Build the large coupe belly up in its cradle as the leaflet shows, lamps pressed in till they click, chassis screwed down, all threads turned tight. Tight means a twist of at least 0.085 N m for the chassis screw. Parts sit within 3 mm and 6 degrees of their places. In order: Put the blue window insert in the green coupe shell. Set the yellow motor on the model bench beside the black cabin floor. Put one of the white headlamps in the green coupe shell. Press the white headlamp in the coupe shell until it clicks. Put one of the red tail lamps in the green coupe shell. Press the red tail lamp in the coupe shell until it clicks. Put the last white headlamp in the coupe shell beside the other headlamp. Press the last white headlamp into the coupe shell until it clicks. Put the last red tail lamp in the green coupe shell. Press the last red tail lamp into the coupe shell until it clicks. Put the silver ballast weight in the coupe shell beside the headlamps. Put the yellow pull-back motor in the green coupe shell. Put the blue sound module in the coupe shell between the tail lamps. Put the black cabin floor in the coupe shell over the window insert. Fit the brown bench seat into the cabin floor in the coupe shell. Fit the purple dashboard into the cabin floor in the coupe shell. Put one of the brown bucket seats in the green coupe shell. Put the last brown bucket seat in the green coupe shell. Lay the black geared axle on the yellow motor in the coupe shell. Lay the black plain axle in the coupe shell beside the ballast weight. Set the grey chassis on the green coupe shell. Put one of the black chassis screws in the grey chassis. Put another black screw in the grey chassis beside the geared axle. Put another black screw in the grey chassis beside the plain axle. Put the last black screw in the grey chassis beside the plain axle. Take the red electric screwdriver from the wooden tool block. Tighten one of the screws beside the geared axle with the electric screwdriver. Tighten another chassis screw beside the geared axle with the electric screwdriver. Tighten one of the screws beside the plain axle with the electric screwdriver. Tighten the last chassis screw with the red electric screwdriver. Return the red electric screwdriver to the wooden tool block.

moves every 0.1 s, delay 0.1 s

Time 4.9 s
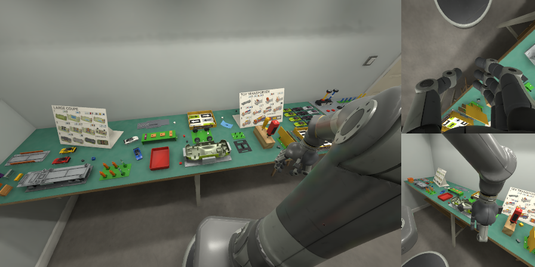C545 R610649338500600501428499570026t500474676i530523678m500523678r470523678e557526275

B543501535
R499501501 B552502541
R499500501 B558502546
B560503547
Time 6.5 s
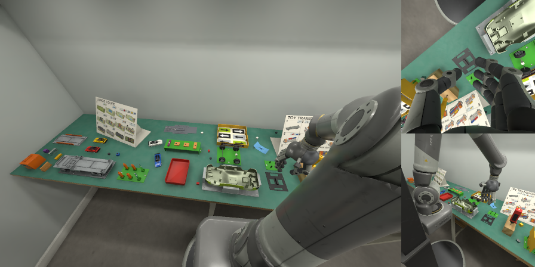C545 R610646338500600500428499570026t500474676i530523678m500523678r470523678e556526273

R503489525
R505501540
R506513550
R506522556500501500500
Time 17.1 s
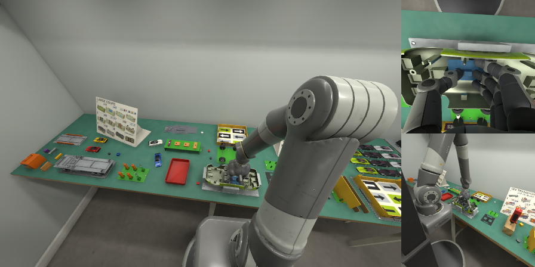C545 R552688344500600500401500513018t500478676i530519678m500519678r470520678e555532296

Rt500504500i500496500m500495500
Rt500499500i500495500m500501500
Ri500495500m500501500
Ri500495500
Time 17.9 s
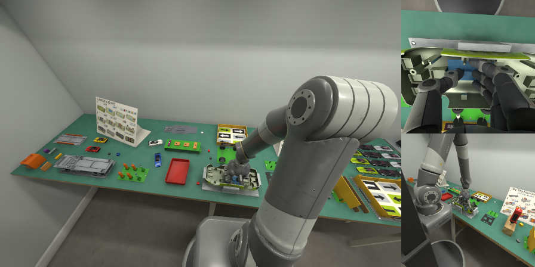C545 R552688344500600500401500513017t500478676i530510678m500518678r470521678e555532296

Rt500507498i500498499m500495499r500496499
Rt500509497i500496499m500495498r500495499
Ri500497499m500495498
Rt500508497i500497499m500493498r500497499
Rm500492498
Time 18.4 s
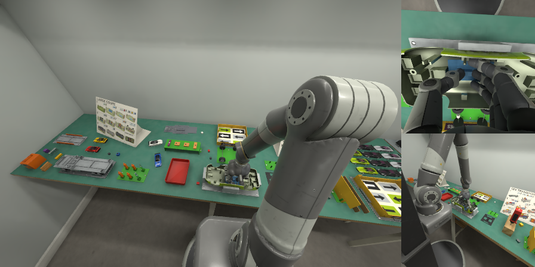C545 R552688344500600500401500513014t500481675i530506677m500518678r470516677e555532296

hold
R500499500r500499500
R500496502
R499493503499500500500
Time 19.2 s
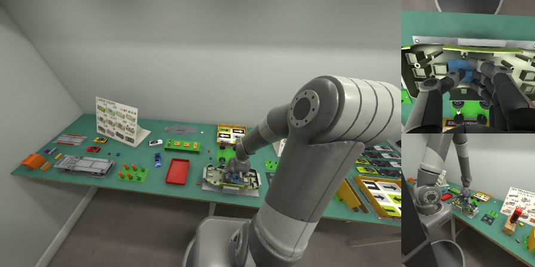C545 R552684345500600498401500514013t500482675i530505676m500519679r470515677e554531294

hold
hold
hold
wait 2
R500505499501500501500
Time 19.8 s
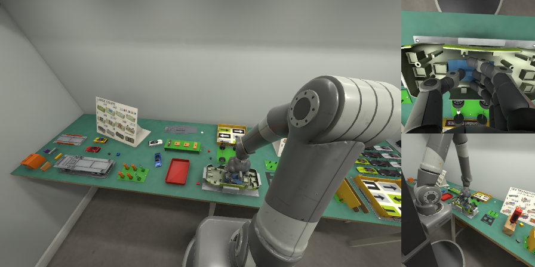C545 R552684345500600497401500514013t500482675i530505676m500518679r470515677e554531294

R500509499502500502500
R500510499
R499508500501500501500
R499506500
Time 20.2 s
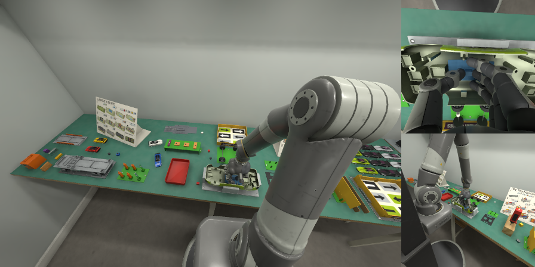C545 R551688345498600499401498514013t500482675i530505676m500518679r470515677e555533296

R500503500
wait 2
Rt500503499m500495499
Rt500501500m500500501
R500501500t500498500i500502500m500502500r500502500
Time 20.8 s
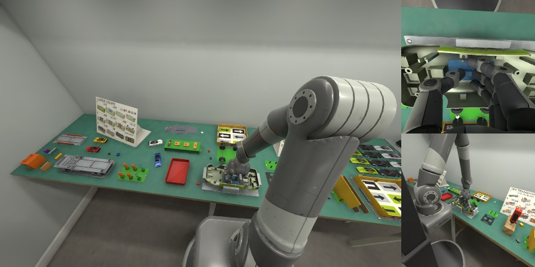C545 R551689345498600500401498514014t500481675i530505676m500519679r470515677e556533297

R500501500t500497500i500503500m500503500r500503500
Rt500496500i500505500m500505500r500505500
Rr500502500
Rt500499499m500505500
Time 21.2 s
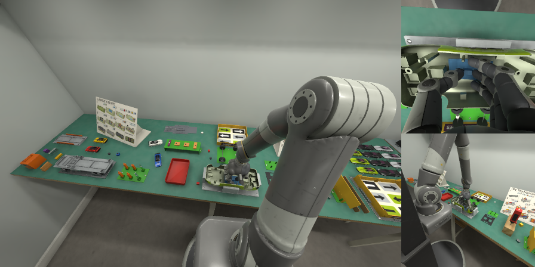C545 R551689345498600500401498514021t500477675i530509676m500521678r470519677e556533298

Ri500502500
Rt500500501i500510501m500500499r500502501
Rt500499501i500511502m500498500
Rr500503501
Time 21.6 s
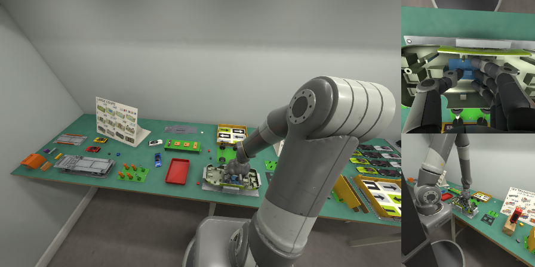C545 R551689345498600500401498514023t500477676i530517677m500523678r470520677e556533298

hold
Rt500499500i500502500
R500496500
R500490500i500501500
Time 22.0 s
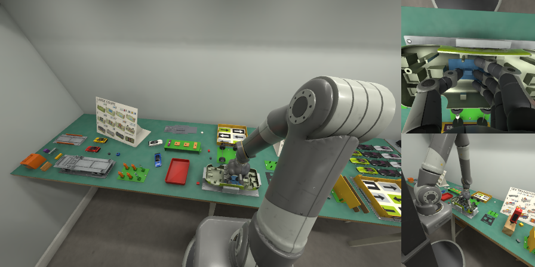C545 R551688345498600500401498514023t500476676i530521678m500522678r470522678e556533297

R500480500
R501469500
R507465503500504501500t500493500i500508500m500507500r500508500
R517468509499510501500
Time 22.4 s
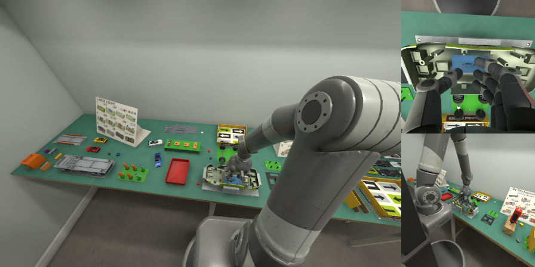C545 R553676346497600500401497516026t500475676i530523678m500523678r470523678e553528286

R531476517499517501500t500494500i500506500
R545486523500525500500
R555494526500531500500
R558499528500534501500
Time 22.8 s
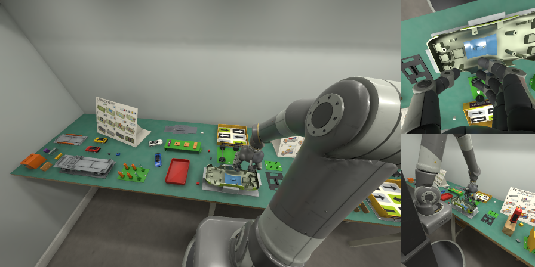C545 R571669355497600501413497550037t500469676i530529678m500529678r470529678e557529287

R559500528500535500500
R559500526500535500500
R559500525501536499500
R560501524501538499500
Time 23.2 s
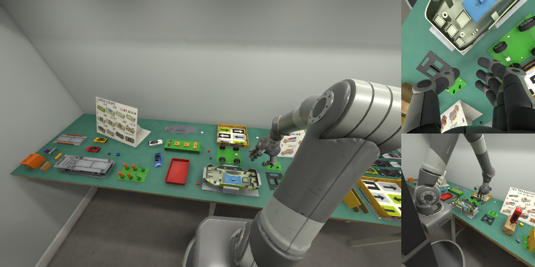C545 R597669367497600503453496588037t500469676i530529678m500529678r470529678e567535297

R560500523501539499500
R561500522501540499500
R561500519502542499500
R560500516502544499500
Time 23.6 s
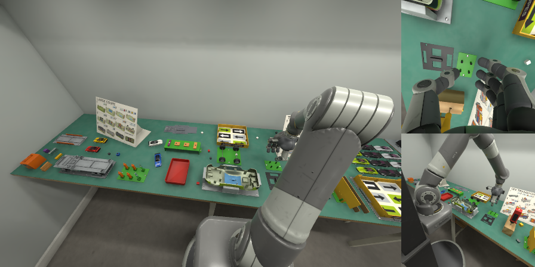C545 R624669376499600504514496599037t500469676i530529678m500529678r470529678e575544308

R559500513501544499500
R556500510501544498500
R554500506501544498500
R551500502501544498500
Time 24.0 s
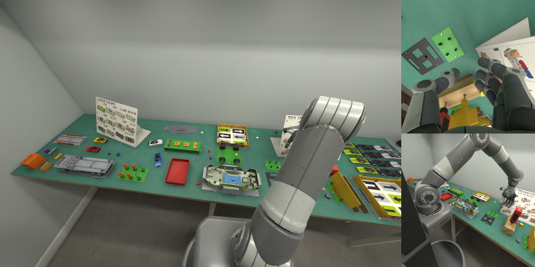C545 R650669381503600504574495567037t500469676i530529678m500529678r470529678e582556318

R548500498501545498500
R545500496501545498500
R544500492501544498500
R543501489500544499500
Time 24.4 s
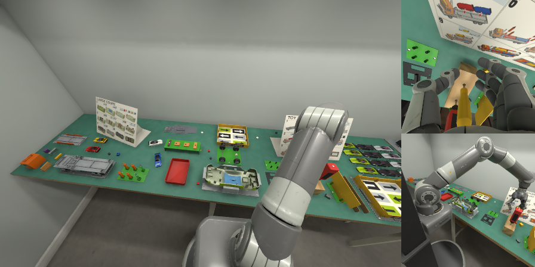C545 R671669378507600500600493505037t500469676i530529678m500529678r470529678e589568325

R541504487500544499500
R538510485500542498500
R532519486500537498500
R524530488500529499500
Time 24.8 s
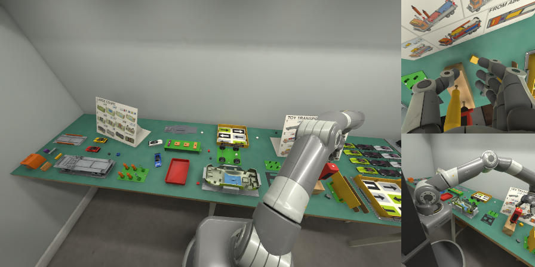C545 R687673372507600495582492444037t500469676i530529678m500529678r470529678e599583327

R515532492500518499500
R507524496500508499500
R502512499
R500504500
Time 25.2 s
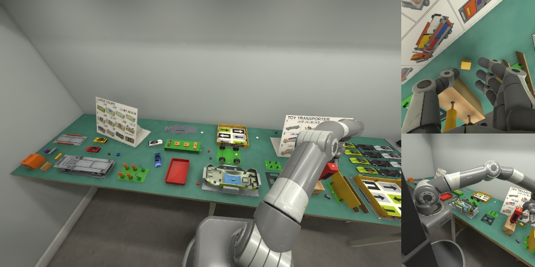C545 R691684370506600494571491430037t500469676i530529678m500529678r470529678e603591328

R500501500500500500500
hold
hold
hold
R499507501
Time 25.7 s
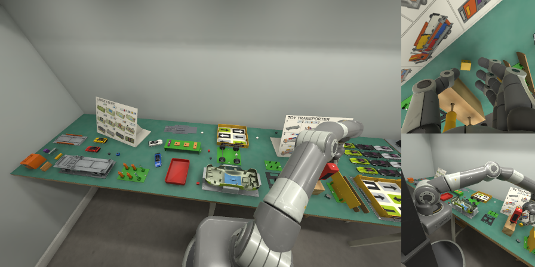C545 R691684370506600494571491430037t500469676i530529678m500529678r470529678e603592328

R499514501
R499522501500501500500
R499524501
R499518501
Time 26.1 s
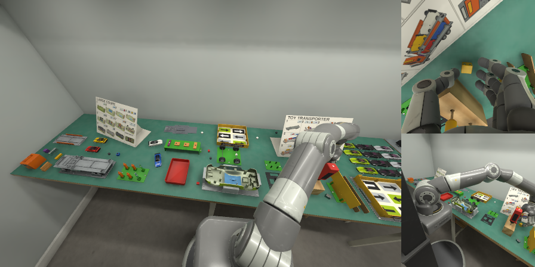C545 R691692371506600493571491430037t500469676i530529678m500529678r470529678e604596329

R500509501
R500503500
hold
R500500500
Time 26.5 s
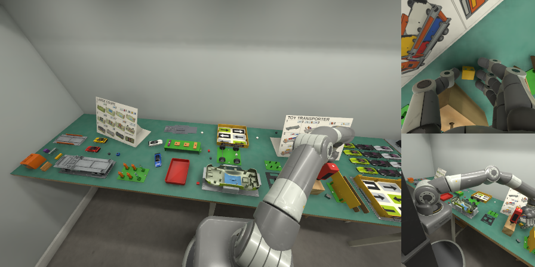C545 R691695371506600494571491430037t500469676i530529678m500529678r470529678e604597329

Rt500504500i500496500m500496500r500497500
Rt500505500i500495500m500495500r500496500
Rm500495500r500496500
Rt500505500i500495500m500495500r500496500
Rt500505500i500495500m500495500r500496500
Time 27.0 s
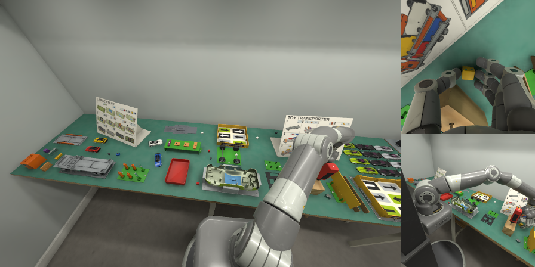C545 R691695371506600494571491430028t500473676i530525678m500524678r470526678e604597329

Rt500501500i500495500m500499500r500496500
Rt500499500i500495500r500496500
Ri500495500r500496500
Ri500495500r500496500
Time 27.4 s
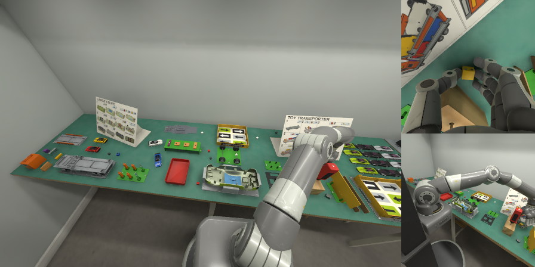C545 R691695371506600494571491430026t500474676i530519678m500524679r470521678e604597329

Ri500495500r500496501
Ri500495500r500496501
Ri500495500r500495500
Ri500495500r500494500
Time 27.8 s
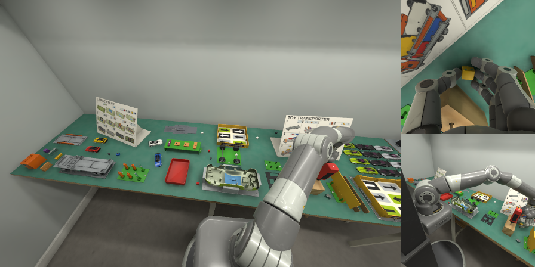C545 R691695371506600494571491430027t500473676i530513678m500523679r470516679e604597329

Ri500495500r500494500
Ri500496500r500494500
Rt500501500i500500499m500498500r500499500
Rt500505499i500499499m500497499r500499499
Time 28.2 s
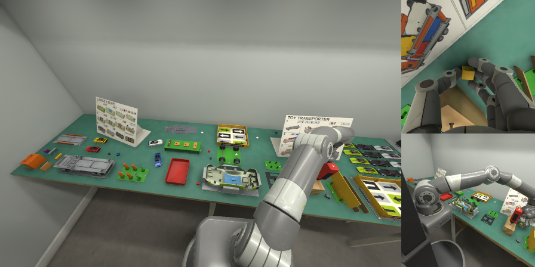C545 R691695371506600494571491430027t500473676i530508678m500523679r470509679e604597329

Rt500509497i500498498m500495498r500498498
Rt500510497i500497499m500494498r500497498
Rt500508497i500497499m500493498
Rm500491498r500498500
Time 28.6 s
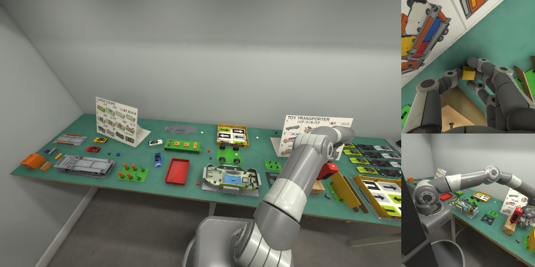C545 R691696371506600494571491430024t500477675i530506676m500524678r470507677e604597329

Ri500498500r500498500
Rt500506498m500490497
R500499500
R500493500
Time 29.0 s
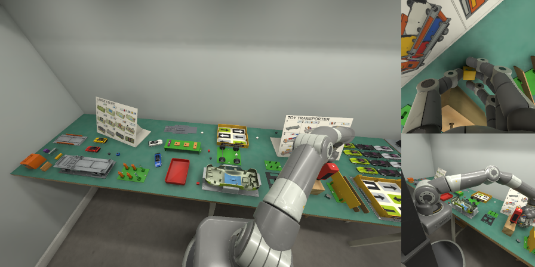C545 R691695371506600494571491430023t500478675i530504676m500524679r470506677e604597329

R500484500
R501472500499500502500
R502461499498500504500
R502454497498499505500
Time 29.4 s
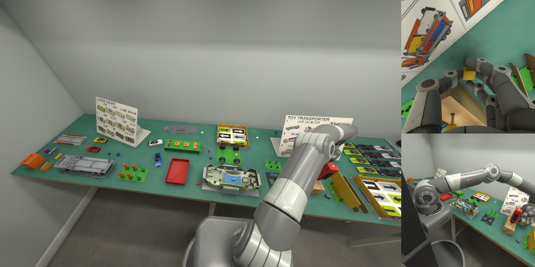C545 R691686371504600493571492430023t500478675i530503676m500524679r470505676e606595327

R499450496498499505500
R494447493499498504500
R489446490499497503500
R483446487499497501500
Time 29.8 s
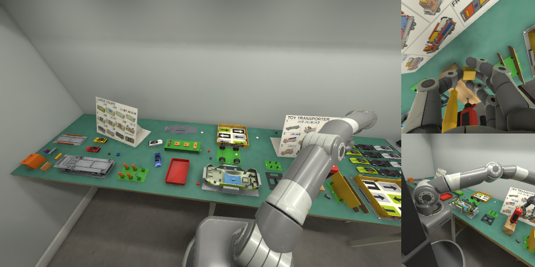C545 R690664368499600491573495432023t500478675i530503676m500524679r470505676e605586323

R477449484500497501500
R470454481500495500500
R464460478500495499500
R459470476500495499500
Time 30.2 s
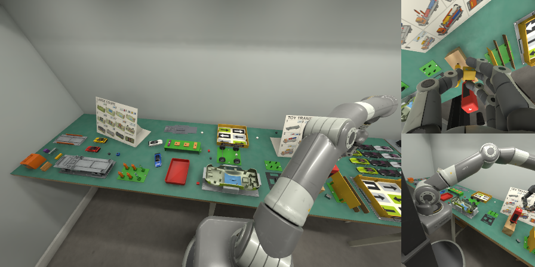C545 R679643361500600492577495436023t500478675i530503676m500524679r470505676e589562320

R456479474499494499500
R453489473499493499500
R450497472500493499500
R450507471500493499500
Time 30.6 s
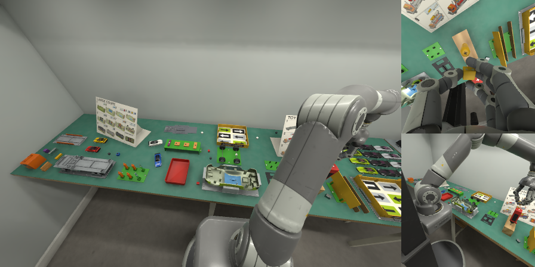C545 R659635350503600493583494444023t500478675i530503676m500524679r470505676e569542308

R452515471500493499500
R455524472499493499500
R457529473499494500500
R460534475500494500500
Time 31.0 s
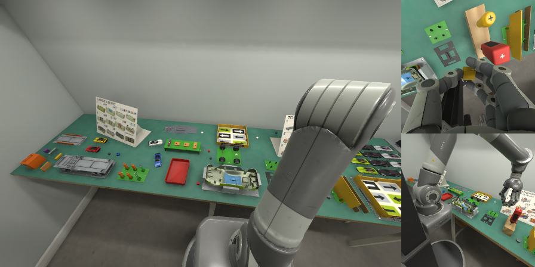C545 R639644337506600494588492453023t500478675i530503676m500524679r470505676e557532294

R462537477501494500500t500506499m500489497
R464541478500495500500
R467543480500495499500
R471546482500496499500
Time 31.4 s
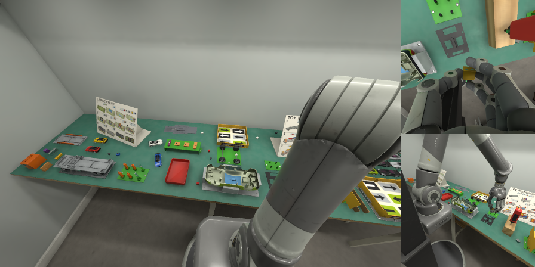C545 R622661327507600496592491461023t500477676i530503676m500524679r470505676e554529288

R474547483501496500500
R478548486501497500500
R483546489500498500500
R489536493500498500500
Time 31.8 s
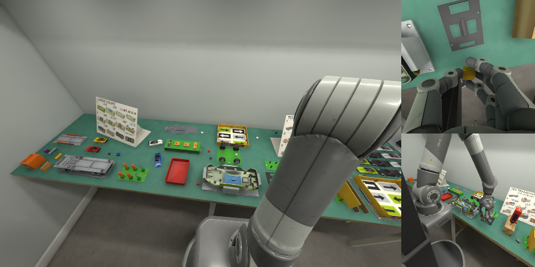C545 R611682320508600497593491466023t500477676i530503676m500524679r470505676e557533298

R494523497
R498510498
R500503499
hold
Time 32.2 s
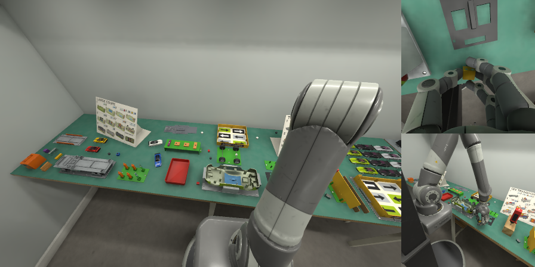C545 R609691319509600497594491467023t500477676i530503676m500524679r470505676e560536301

hold
hold
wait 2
R500505500500498502500
R500510501501496503500
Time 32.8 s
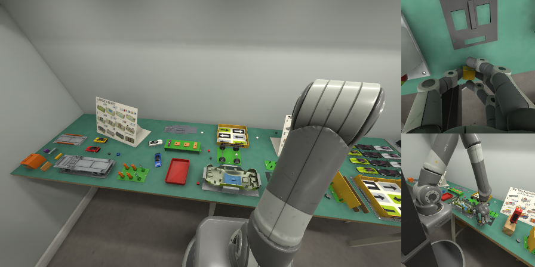C545 R609692319508600497594491467023t500477676i530503676m500524679r470505676e562536302

R501510500
R500506500t500506499i500499500m500491498r500499500
R500502500t500502499m500497499
Rt500499500i500501500m500501500r500501500
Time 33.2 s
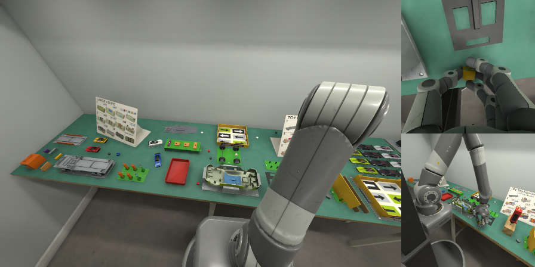C545 R609695319506600498595494470024t500477676i530503676m500524679r470505677e565538303

Rt500498500i500503500m500502500r500503500
Rt500497500i500505500m500503500r500505500
Rt500496499i500505500m500504499r500505500
Rt500492499i500518501m500506499r500518501
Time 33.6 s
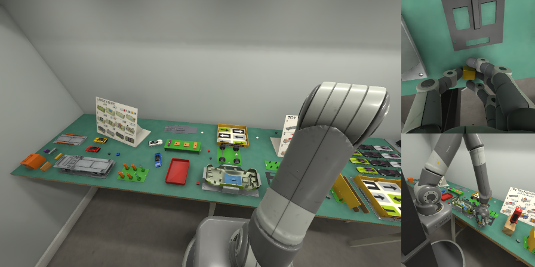C545 R609695319506600498595494470029t500474676i530506676m500527679r470508676e565538302

Rt500494500i500519502m500503500
Rt500498500m500499500r500513501
Rt500501501i500508501m500497500r500506501
Rt500502500
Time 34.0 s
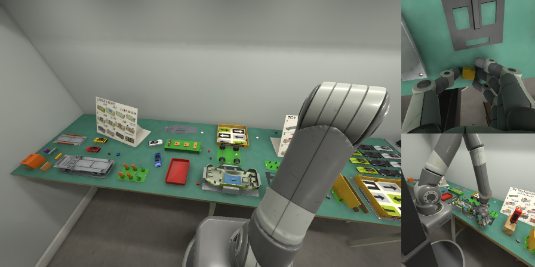C545 R609695319506600498595494470037t500469676i530524678m500529678r470525678e565538302

Rm500498500
Rt500501500r500501500
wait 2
R500494500
R500486500
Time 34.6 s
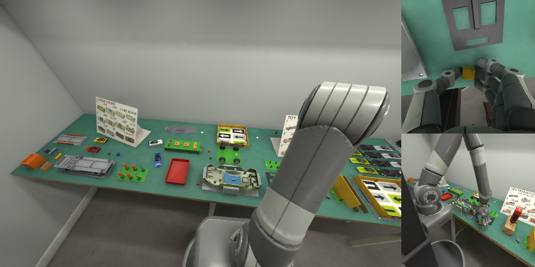C545 R609695319506600498595494470033t500471676i530527678m500527678r470527678e564537302

R500475500
R500466501
R504458504
R509455509
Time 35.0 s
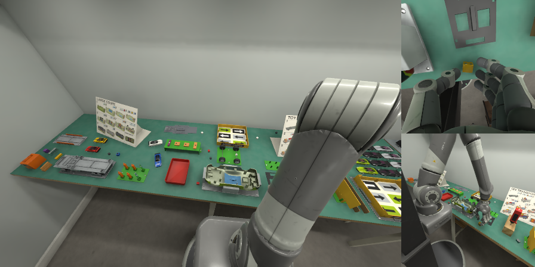C545 R610682319506600498595494470033t500471676i530527678m500527678r470527678e556531291

R516459517
R521466523
R519478522
R514490516
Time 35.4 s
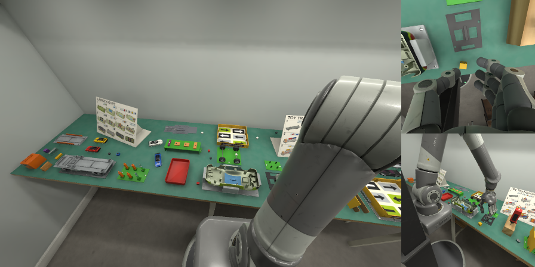C545 R617666327506600498595494470033t500471676i530527678m500527678r470527678e554529287

R507497508
R502499503
hold
hold
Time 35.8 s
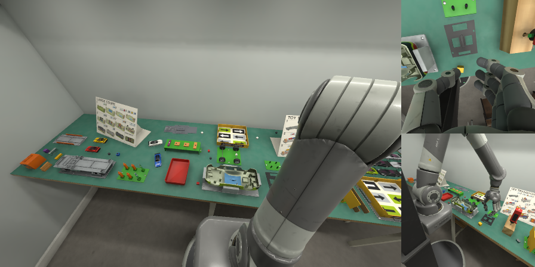C545 R619664330506600498595494470033t500471676i530527678m500527678r470527678e555530289

Ri500501500r500501500
Rt500491504i500514503m500509503r500514503
Rt500470507i500545504m500530506r500545504
Rt500450503i500576491m500549502r500576491
Rt500447497i500571482m500549497r500571482
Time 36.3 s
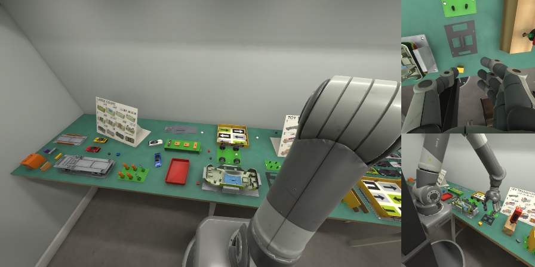C545 R619664330506600498595494470070t500454682i530557683m500547684r470557683e554530289

Rt500465494i500544481m500535494r500545481
Rt500481494i500518489r500519488
Rt500491496i500513490m500506498r500513490
Rt500495498r500510492
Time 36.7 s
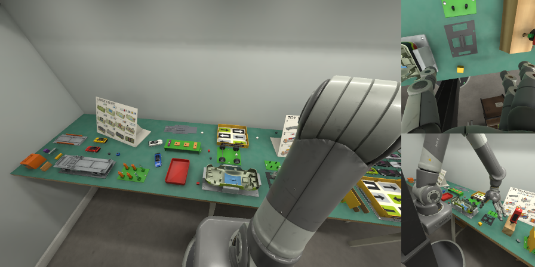C545 R619664330506600498595494470152t500411677i530615664m500590679r470616664e554530289

R500499500i500507494
R500492501500499500500
R499485505500498500500t500504500m500496500
R495481517501495499500t500512500m500488500
